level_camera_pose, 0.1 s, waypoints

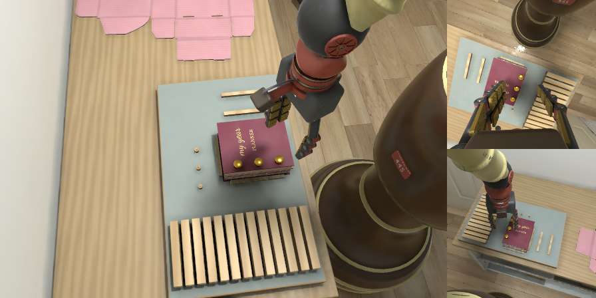R 131 585 307, 0 100 -1, 49 -1 -87, 70. Base. Camera 1555, 1 91 42, 100 -1 0
R533646327500600499549499413070 B500500500

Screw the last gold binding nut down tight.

done
